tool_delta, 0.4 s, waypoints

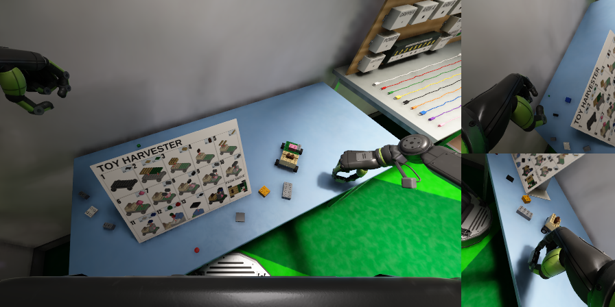R 400 590 320, 0 100 -1, -94 0 33, 16, tips 15 24 124, 16 65 125, 6 45 63, -10 43 56, -22 41 51. L -359 249 308, 1 100 -1, -17 -1 -98, 12, tips 17 -28 106, 17 -66 107, 6 -44 74, -10 -40 66, -21 -39 59. Base. Head 0 54. Camera 1417, 0 81 59, 100 0 0

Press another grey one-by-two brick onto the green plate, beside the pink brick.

R469560490501499545485t502516496i502485495m500500500r500500500l500500500 L499500500t500500500i500500500m500500500r500500500l500500500 B500500500
